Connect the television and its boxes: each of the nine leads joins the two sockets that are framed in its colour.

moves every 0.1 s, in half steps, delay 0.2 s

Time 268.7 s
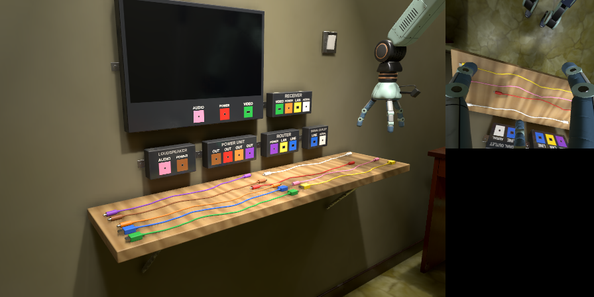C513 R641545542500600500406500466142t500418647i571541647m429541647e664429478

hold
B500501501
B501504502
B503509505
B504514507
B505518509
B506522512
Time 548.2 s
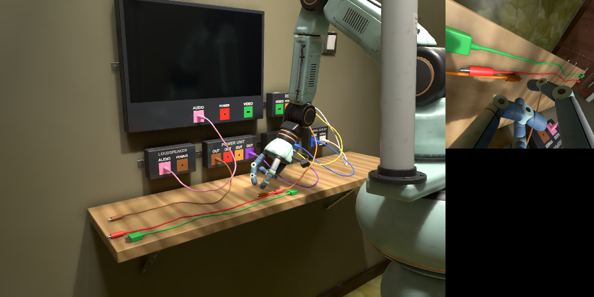C513 R529582495450582472428443460033t500528602i520511647m480511646e570446496

R490504497
R490506497500502500500
R492506499
R492504499500502500500
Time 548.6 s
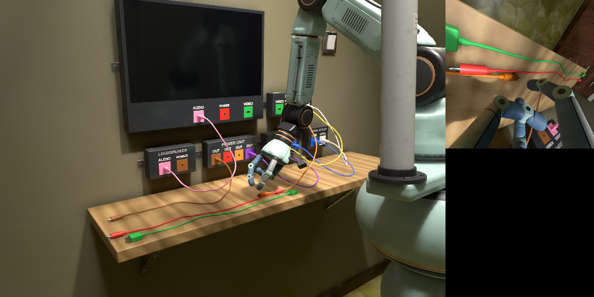C513 R527583494450582473428443461033t500528602i520511647m480511646e568447495

R492506499500504500500
R492508497500504500500
R494510497500504500500
R496510498
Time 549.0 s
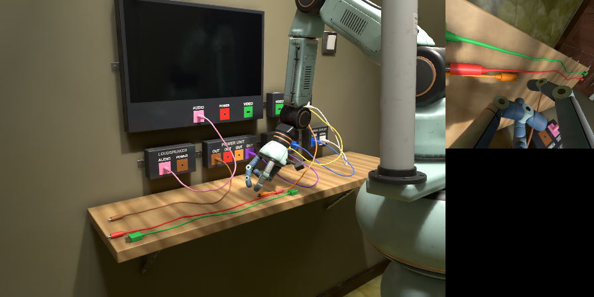C513 R525584494449582474427443463033t500528602i520511647m480511646e566448495

R498508500
R500508502
R500510500
R500510500
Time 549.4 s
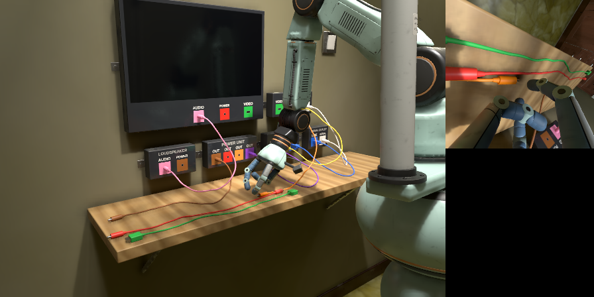C513 R523586494449582475426443464033t500528602i520511647m480511646e565450496

R500510500
R500510500
R500510500
R500510500
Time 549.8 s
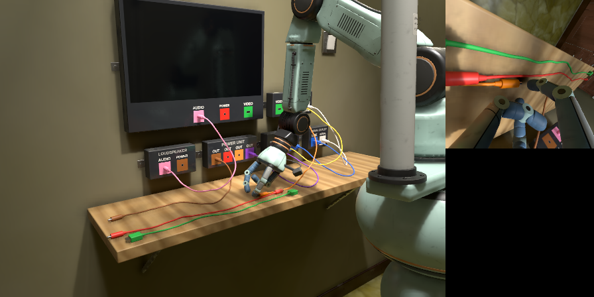C513 R523588494449582474426443464033t500528602i520511647m480511646e564452497

R500510500
R500500500
Ri499499500m500499501
hold
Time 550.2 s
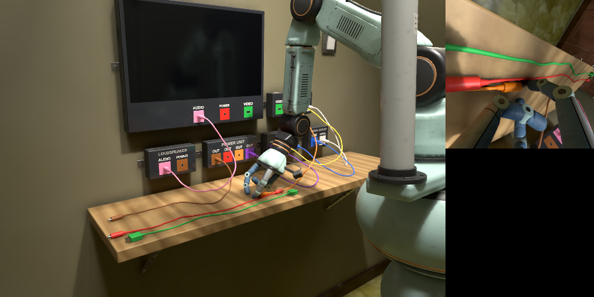C513 R524589494449582475426443464034t500528602i520512647m480512646e564453498

hold
hold
Rm501500500
hold
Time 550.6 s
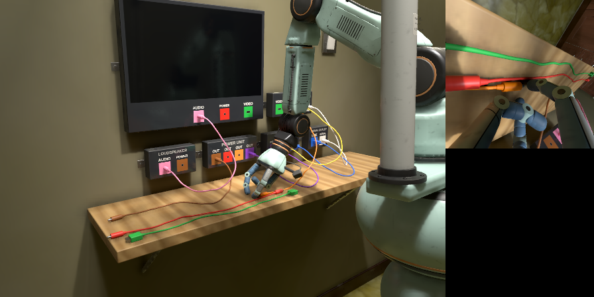C513 R523589494449582475426443464033t500528602i519511647m480512647e564453497

R500500500m501499499
R502498498
R508498495m500499499
R513500493m499500500
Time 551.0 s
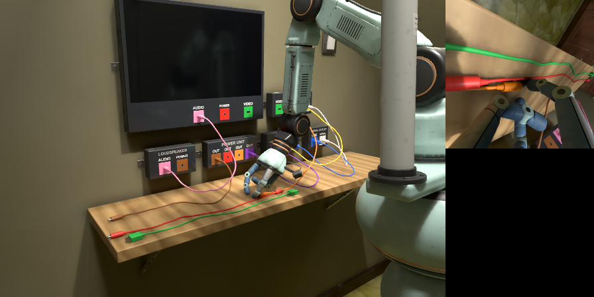C513 R523589494449582475426443464033t500528602i519511647m481512647e564453497

R518500494
R520500498
R523500508
R526500516
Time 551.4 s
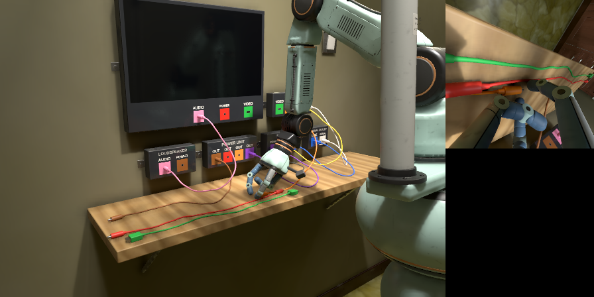C513 R526589493449582475426443464033t500528602i519511647m481511646e565452498

R526500518
R522500518
R516500519
R508500519
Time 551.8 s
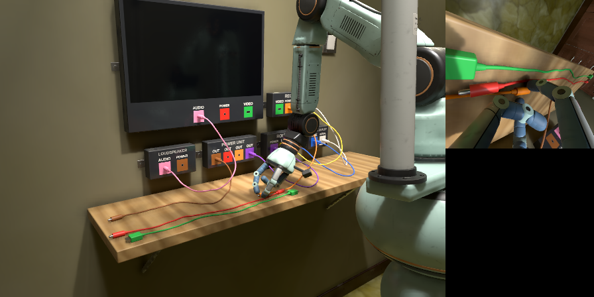C513 R531589495449582475426443464033t500528602i519511647m480511646e569452500

R500500518
R495500515
R499500506
R504498498
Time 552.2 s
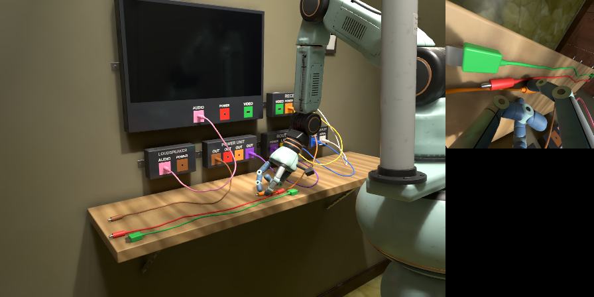C513 R533589499449582475426443464033t500528602i519511647m480511646e571452502

R504498496
hold
hold
hold
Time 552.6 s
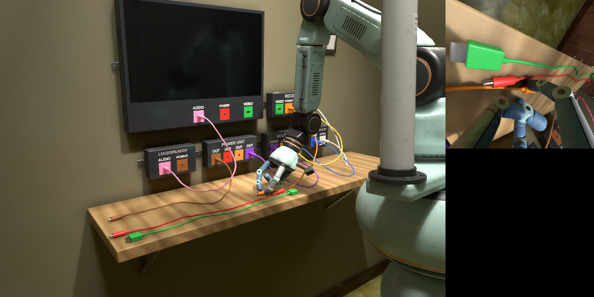C513 R534589500449582475426443464033t500528602i519511647m480511646e572452502

hold
R504500496500506500500
R507500493500510502500
R509500493500510502500
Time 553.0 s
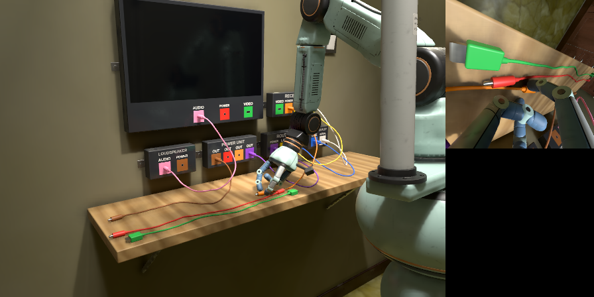C513 R534589500449582475426443464033t500528602i519511647m480511646e572452502

R507502493500510500500
hold
R502500500
Ri501500500
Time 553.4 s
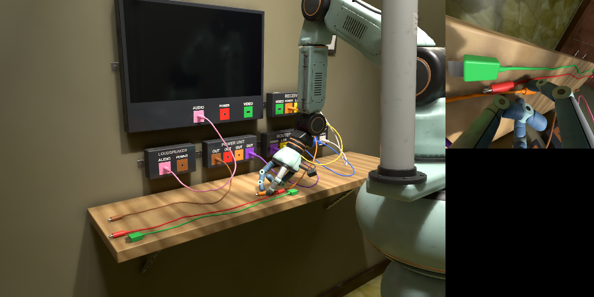C513 R535589498447582479424443470033t500528602i519511647m480511646e572452502

R500500500
hold
hold
hold
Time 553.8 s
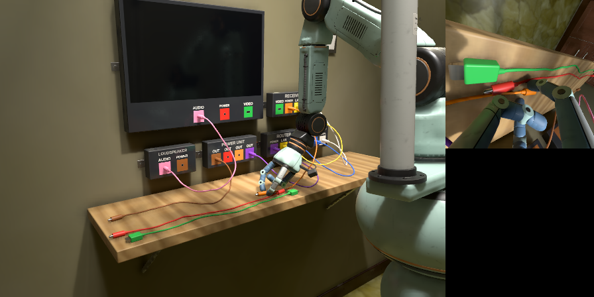C513 R535589498447582479424443470033t500528602i520511647m480511646e573452502

R500500498
R498500496
hold
hold
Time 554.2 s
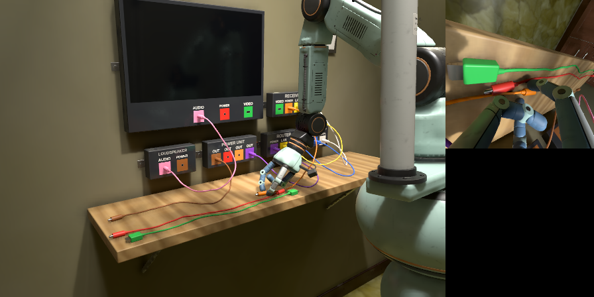C513 R535589498447582479424443470033t500528602i520511647m480511646e572452502

hold
Ri492496500m509495501
Ri481489491m518490492
Ri481489491m519489491
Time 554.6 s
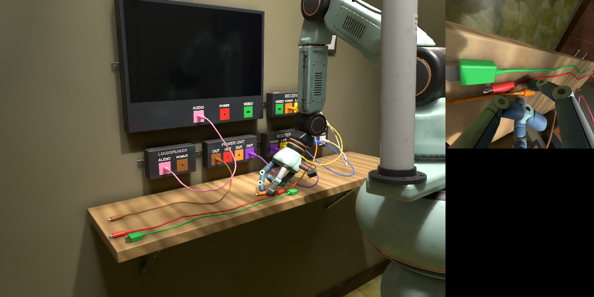C513 R535589498447582479424443470033t500528602i520511647m480511646e572452502

Ri481489489m520488486
Ri480491486m520490485
Ri478493485m521492485
Ri481496487m518496488
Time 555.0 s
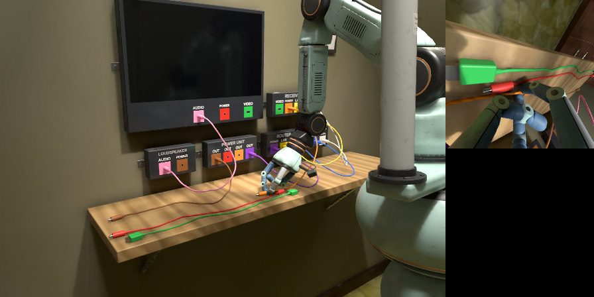C513 R535589498447582479424442470017t500528602i510503643m490503644e572452502

Ri482498489
Rm518498490
hold
hold
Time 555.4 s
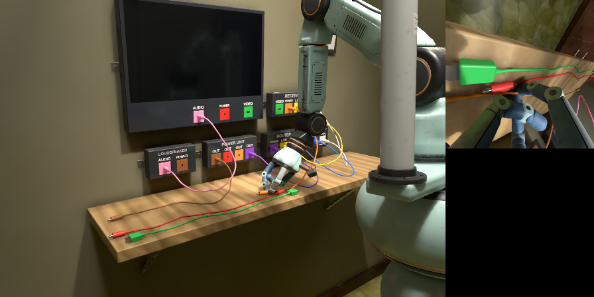C513 R535589498447582479424443470014t500528602i508500641m492500641e572452502

hold
hold
hold
hold
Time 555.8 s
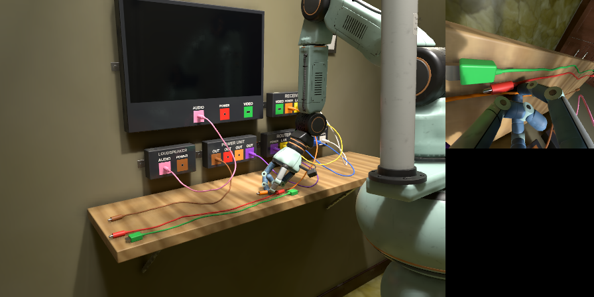C513 R535589498447582479424443470014t500528602i508500641m492500641e572452502

hold
R493478507500508500500
R485454512500518500500
R481448514500526500500
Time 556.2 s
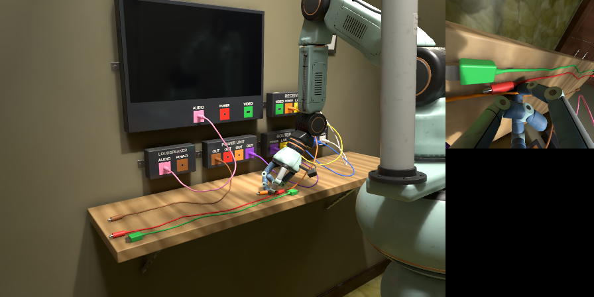C513 R535589498447582479424443470014t500528602i508500641m492500641e572452502

R481456514500532500500
R483464512500536500500
R487470511500540500500
R489476511500538500500
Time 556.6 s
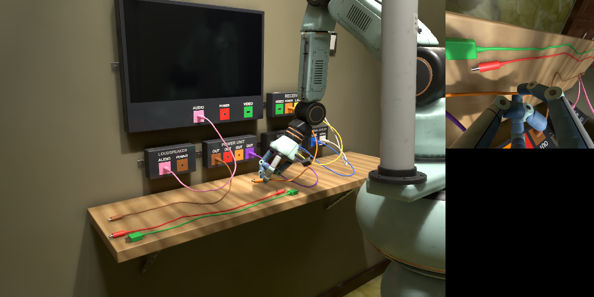C513 R531579501444582489420443485014t500528602i508500641m492500641e573442494

R491480509500538500500
R493482509500538500500
R495484511502538500500
R497488510502538500500
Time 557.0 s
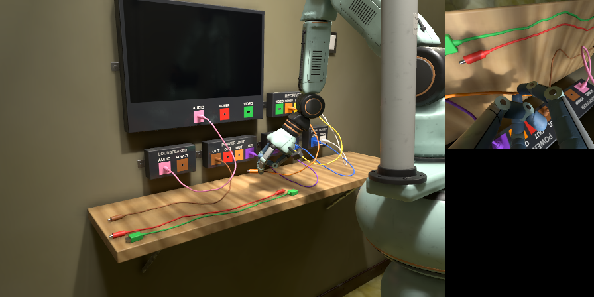C513 R529573504443582506419443509014t500528602i508499641m492500641e572437488

R499488512500538500500
R499492512500538500500
R499492514500538500500
R501494514500538500500
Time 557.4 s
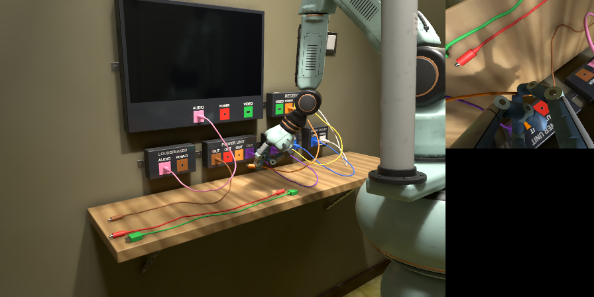C513 R528570506447582522424443532014t500528602i508499641m492500641e570433482

R501498514502538502500
R500500516502538502500
R496500524502538500500
R482500544502536500500
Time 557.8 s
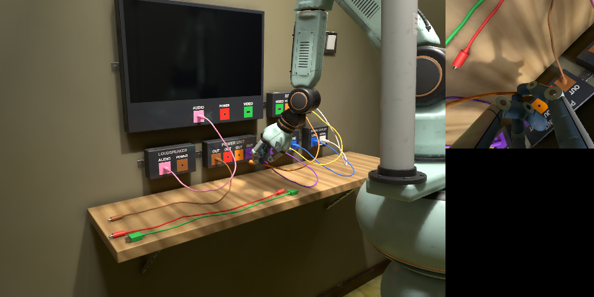C513 R529569510455581536437442552014t500528602i508499641m492500641e567432478

R468502561502530500500
R464502562500520500500
R471500547
R484498526
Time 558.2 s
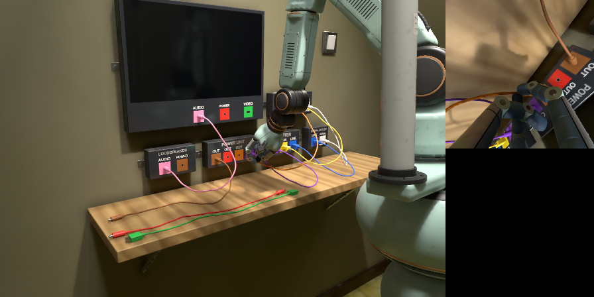C513 R525569520466581548453441566014t500528602i508499641m492500641e562434477

R495500509
hold
hold
hold
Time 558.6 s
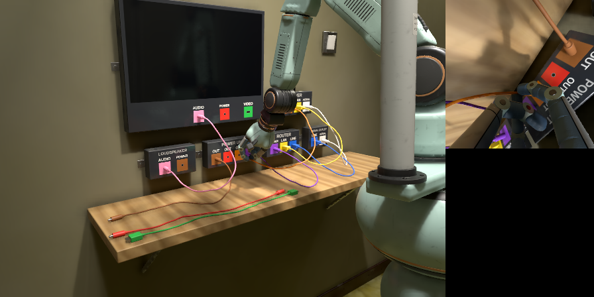C513 R521569526467581548455442567014t500528602i508499641m492500641e562436478

hold
R500500504
R499502506
R499504508
R499504508
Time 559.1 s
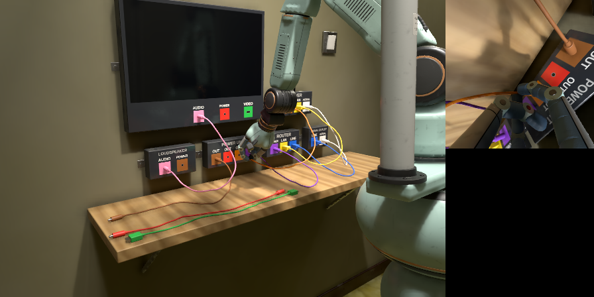C513 R521569527467581549455441567014t500528602i508499641m492500641e562436479

R497502508
R497502506
R497500506
R497500506
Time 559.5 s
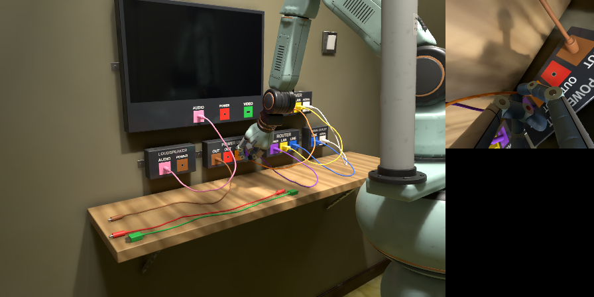C513 R521570528467581549455441567014t500528602i508499641m492500641e561437480

R497500506
R500500500
hold
hold
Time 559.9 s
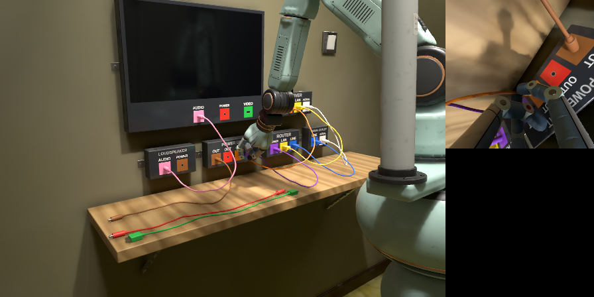C513 R520570529467581549455441567014t500528602i508498641m492499641e561438480

hold
hold
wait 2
R498496502
R498494502
